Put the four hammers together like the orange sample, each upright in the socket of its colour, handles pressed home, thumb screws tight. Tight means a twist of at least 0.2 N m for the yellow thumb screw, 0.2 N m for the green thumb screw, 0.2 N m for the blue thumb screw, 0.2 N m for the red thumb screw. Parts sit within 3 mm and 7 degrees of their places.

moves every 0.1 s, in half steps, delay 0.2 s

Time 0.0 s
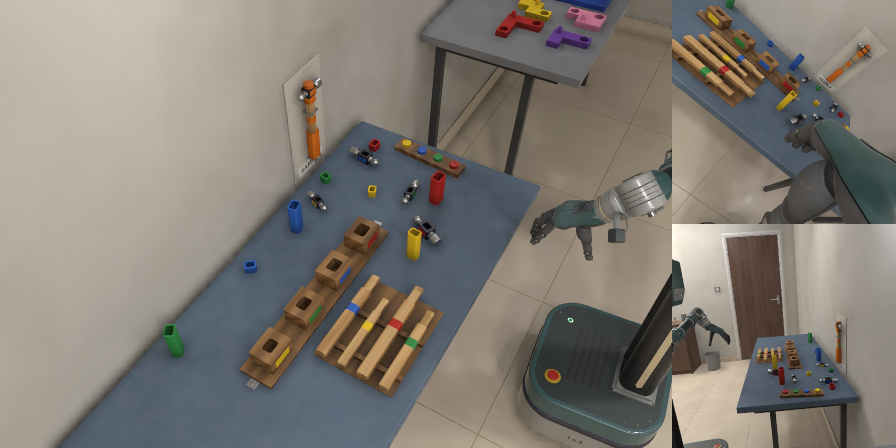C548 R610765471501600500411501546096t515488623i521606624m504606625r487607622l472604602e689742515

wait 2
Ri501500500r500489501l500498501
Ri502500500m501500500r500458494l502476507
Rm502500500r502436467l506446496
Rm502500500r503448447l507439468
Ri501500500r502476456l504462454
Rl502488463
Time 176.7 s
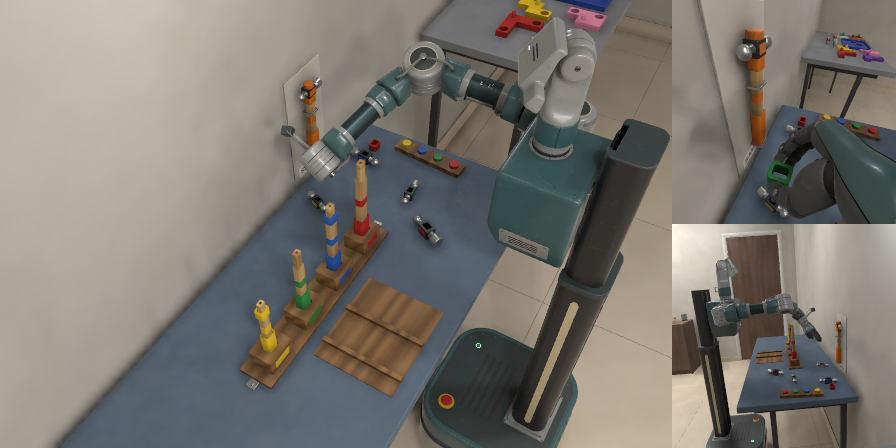C548 R470770551457585531548493587020t515531623i523566625m506566625r490542556l478542551e540703559

R482424422507444504500
R481428418505442505500
R478440413505442505500
R476454405506442507500
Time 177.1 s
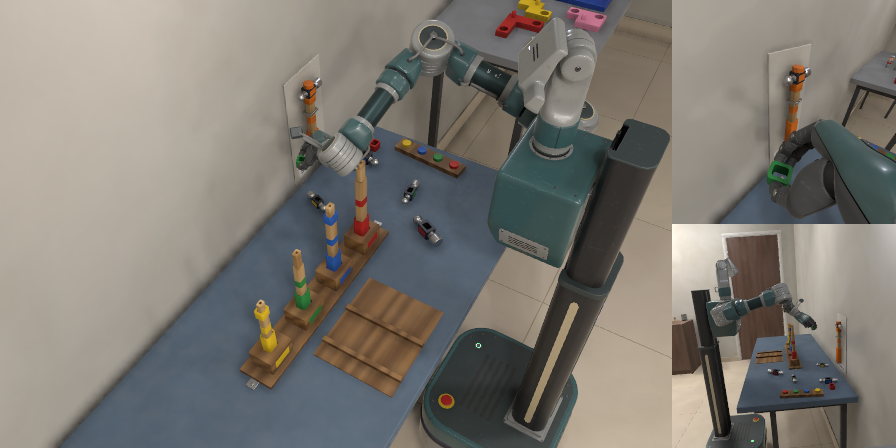C548 R466754534445582514510490599020t515531623i523566625m506566625r490542556l478542551e543691558

R477480396508442508500
R485500392508442508500
R497510391507442509500
R507508392505444509500
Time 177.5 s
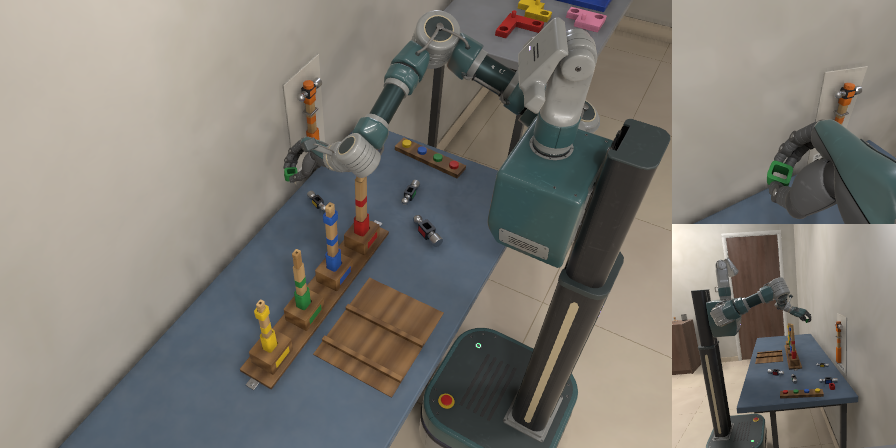C548 R461748513440579493469484594020t515531623i523566625m506566625r490542556l478542551e543687555

R516502392503446510500e492520500
R519496391500448508500e491532507
R522492394500450508500e490542509
R524494398500454508500e486562508
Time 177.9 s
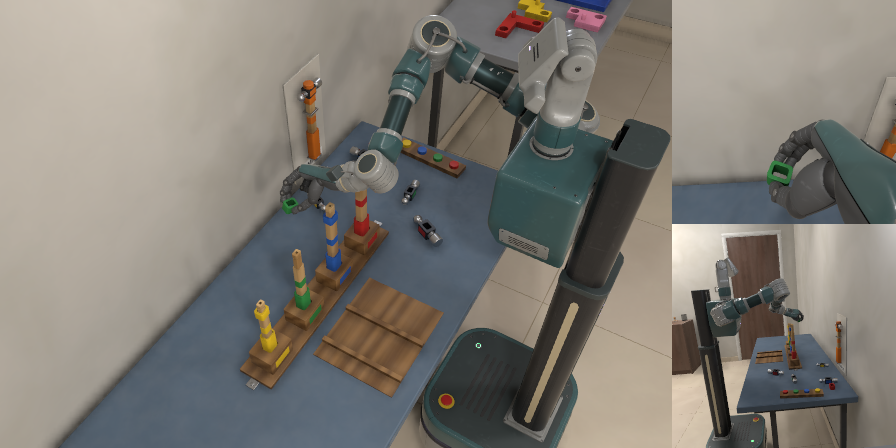C548 R463749489442576471436479574020t515531623i523566625m506566625r490542556l478542551e541690554

R521506411500464508500e483578507
R516516431500476508500e484582500
R510522460502488506500e487572497
R504522484e495548504
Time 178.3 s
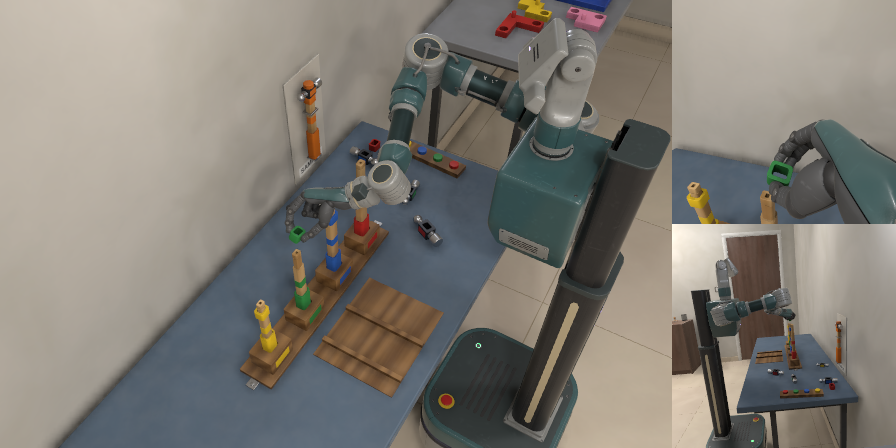C548 R468750469447573456420474553020t515531623i523566625m506566625r490542556l478542551e538704554

R501516498e500524506
hold
hold
hold
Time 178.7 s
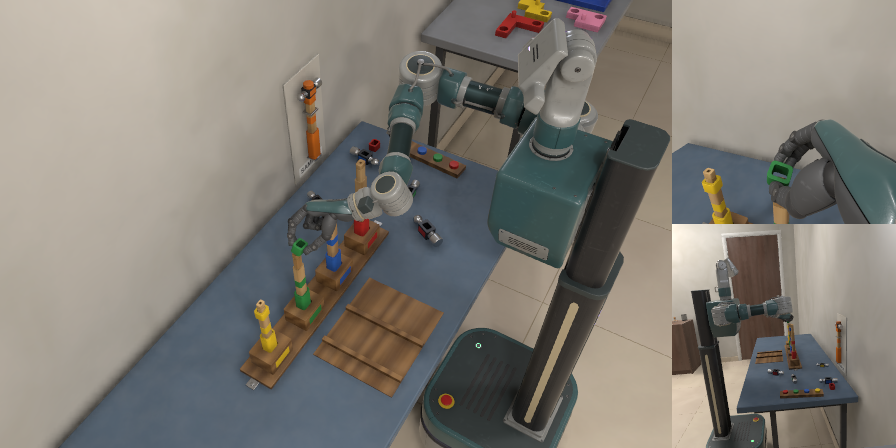C548 R468753468447573456419473553020t515531623i523566625m506566625r490542556l478542551e537710554

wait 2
R500500500
R500502500499500498500e501516502
R501504502501502496500e501522504
R499506502e501522504
R499506502501502498500e499524502
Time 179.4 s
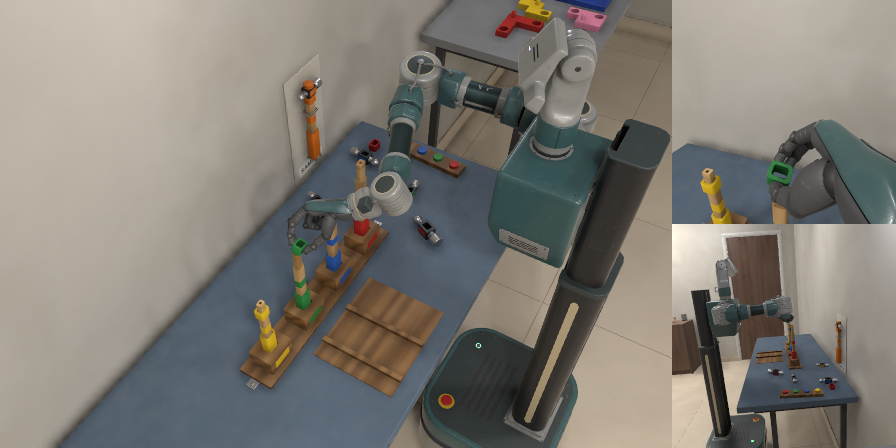C548 R468753468448573456419474553020t515531623i523566625m506566625r490542556l478542551e537713554

R500506500e500526500
R499508498
R497506497e502528499
R495500497e500526500
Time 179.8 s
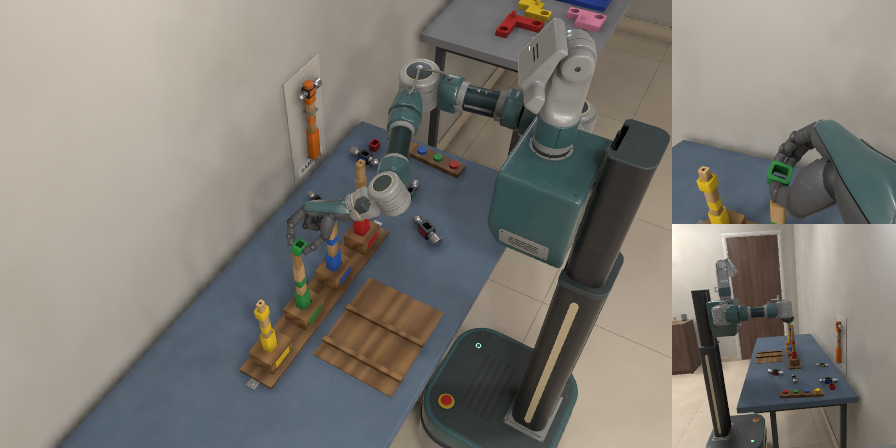C548 R468755469449575457419475554020t515531623i523566625m506566625r490542556l478542551e537717554

R495500497
R495502497501500496500
R495496497501500487500
R495500497501500481500
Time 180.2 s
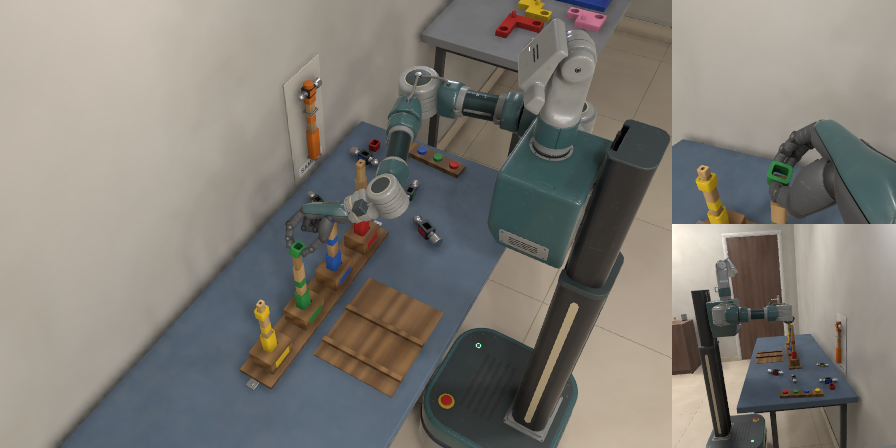C548 R466755468449575457419476554020t515531623i523566625m506566625r490542556l478542551e537720554

R498500499501500481500
R498502499501500481500
R498500499500500479500
R498500499500500479500
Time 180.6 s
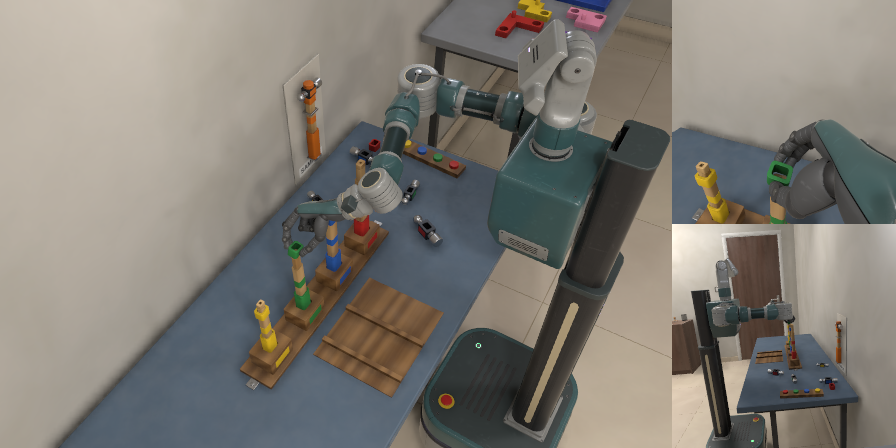C548 R466756468459581458417486554020t515531623i523566625m506566625r490542556l478542551e536717552

R498500499500500479500
R499502498502500485500
R504506499
R504508501
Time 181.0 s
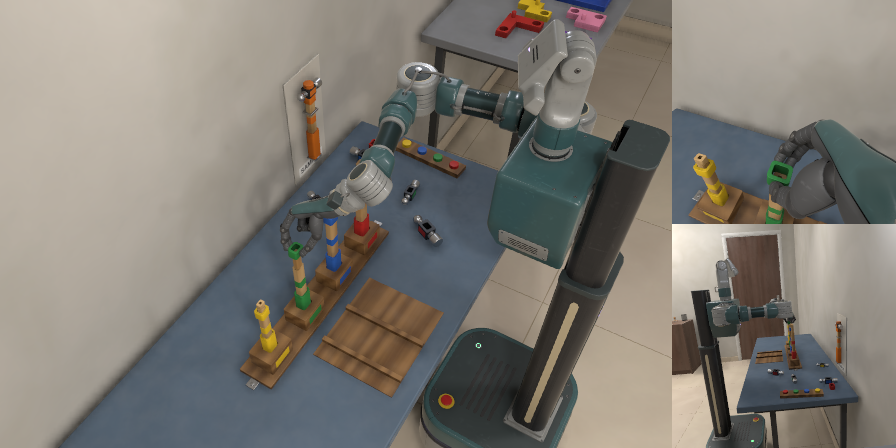C548 R465756468471586458416498554020t515531623i523566625m506566625r490542556l478542551e535715550

R504510501500500500500
R502510499
R501512498
R501512498
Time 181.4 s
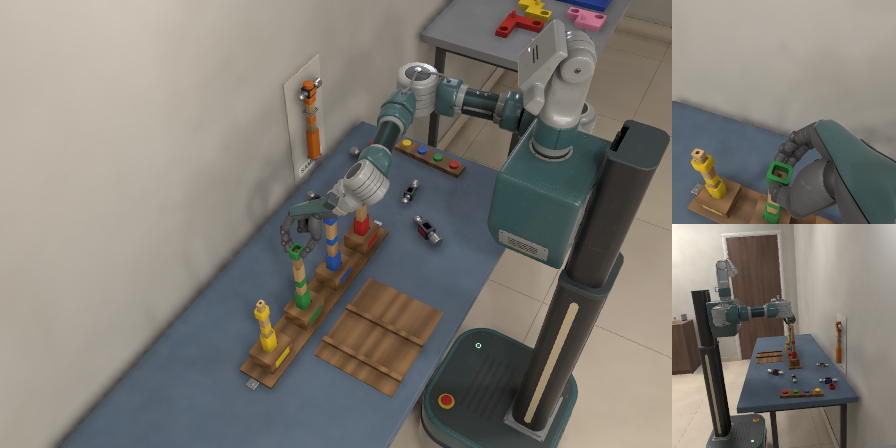C548 R466758469473587459416499554020t515531623i523566625m506566625r490542556l478542551e535716551

R502510499
R502510499
R502510499
R501510498
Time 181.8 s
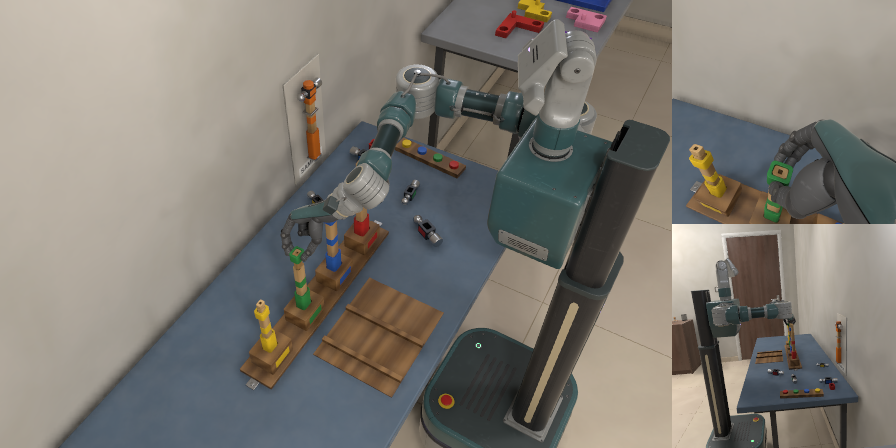C548 R466760469473587459416499554020t515531623i523566625m506566625r490542556l478542551e535717551

R501510498
R502512499
R502512499
R502510499
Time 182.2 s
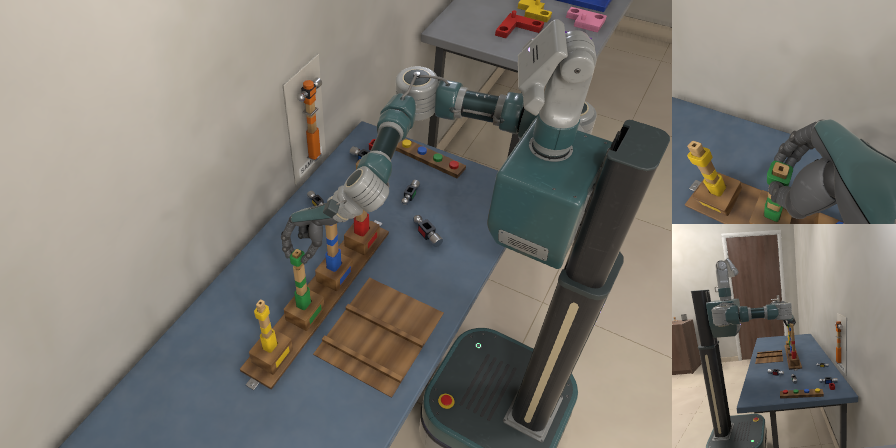C548 R466763468473587459416499554020t515531623i523566625m506566625r490542556l478542551e535719551

R502510499
R502510499
R502510499
R502510499
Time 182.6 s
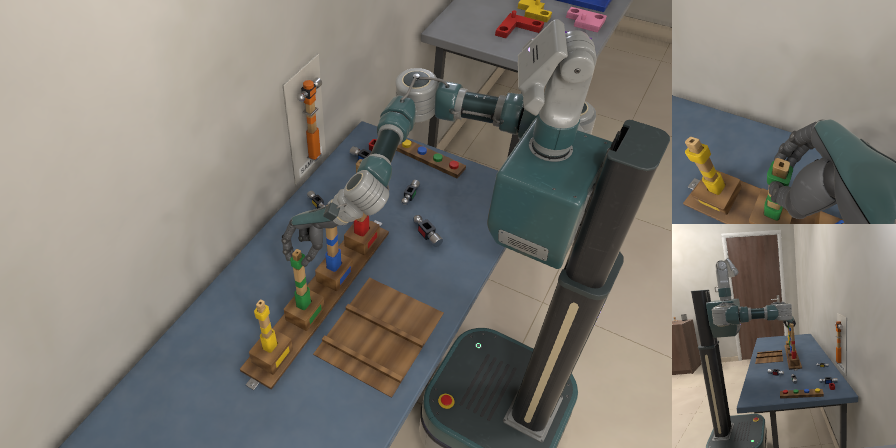C548 R466765469473587459416499554020t515531623i523566625m506566625r490542556l478542551e535720551

R502512499
hold
R502500499
R501500498
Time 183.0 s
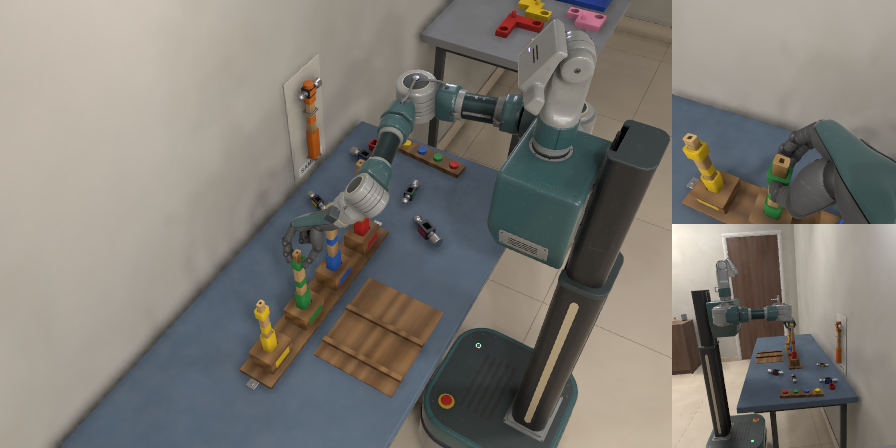C548 R466767469473587458416499554020t516532623i523566625m506566625r490542556l478542551e535721551

hold
R501500498
hold
hold
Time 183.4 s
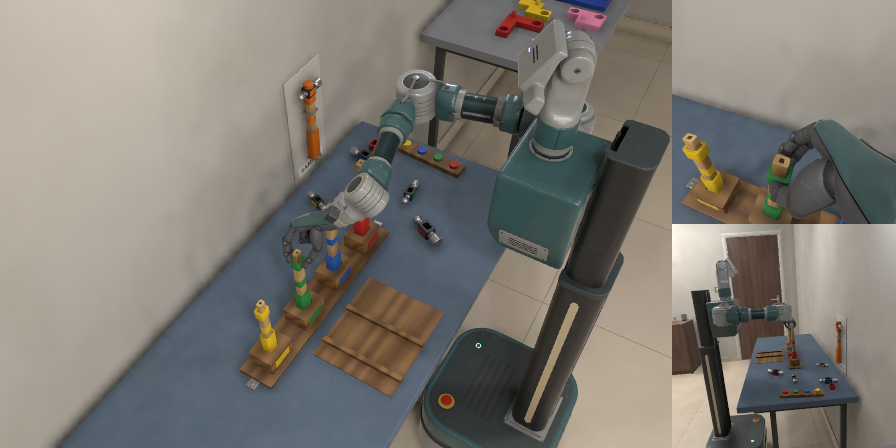C548 R466767469473587459416499554022t516530624i524567625m506567625r490542556l478542551e535720551

Rt500512496r500501500
Rt500506499i500497500m500497499
Rt500499500i500501500m500501500r500499500
R501500498i500501500r500499500
Rt500498500i500502500m500502500
Rt500498500i500502500m500502500
Rt500496500i500504500m500504500
Rt500493500i500505500m500504500r500499502l500498503
Ri500503500r500499506l501497505
Rt500495500l501498506
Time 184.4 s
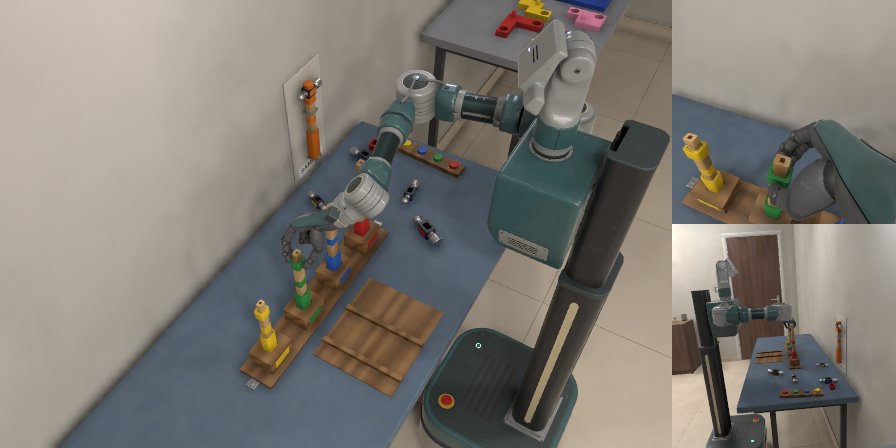C548 R466767468473587459416499554028t515527624i524570625m506570625r490542556l478542551e535720550

Rm500501500
R502490499t500498501r500500502l500500504
R502476499r500500502l500500502
R502458499r500500502l500500502
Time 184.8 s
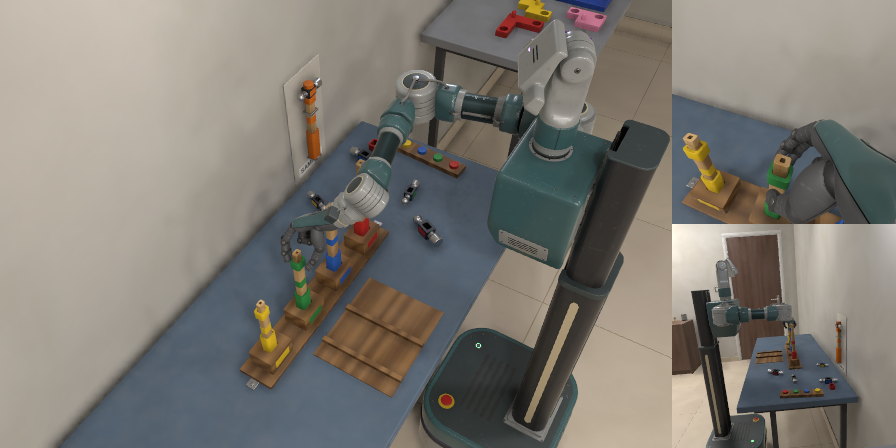C548 R466767468473587459416499554036t515521624i524573625m506573625r490541562l479540557e535720550

R502446499t500499500i500501500m500501500r500500502
R503446520r500500502
R503456549m500501500
R505468579i500501500
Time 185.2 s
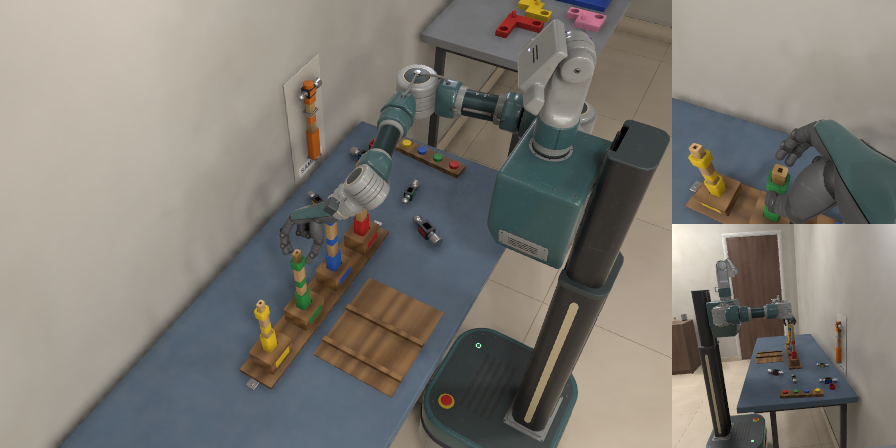C548 R466758469473587459416499554038t515520625i524573625m507573625r490540564l478540559e536714552

R507480600501500498500l500499500
R510490609505500496500
R510498611507500496500
R512506609507500496500
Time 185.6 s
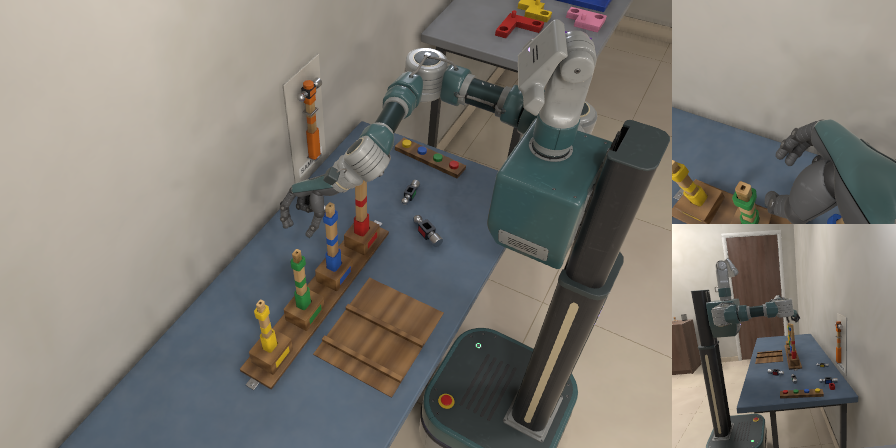C548 R467752487474588460416500554040t515520624i524574625m507574625r490540565l478539559e545711566

R514512608509500493500
R519518605509500493500
R520524602509502493500
R525534599510502493500
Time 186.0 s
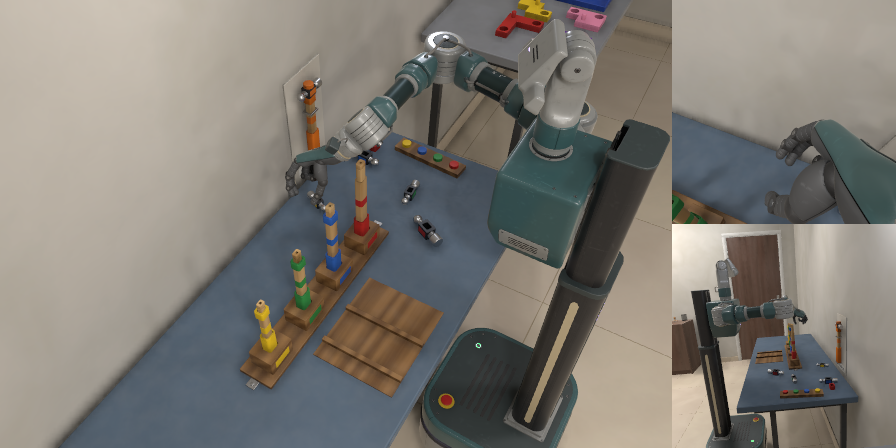C548 R469754511477591464416500554040t515520624i524574625m507574625r490540565l478539559e557711580

R529540596511502495500
R532544593511502495500
R536548592510502493500
R539554587510500493500
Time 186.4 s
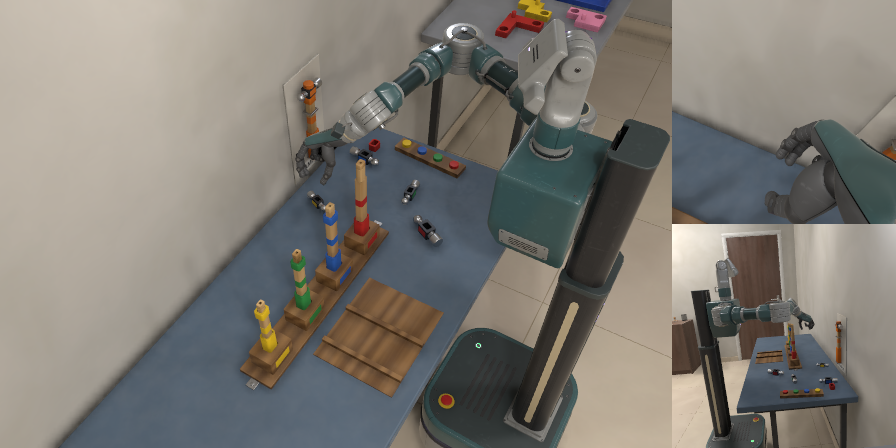C548 R475761532480594471416499555040t515520624i524574625m507574625r490540565l478539559e570714589

R542556584510500493500
R542554584510502493500
R544554583509502493500
R544554585509502493500
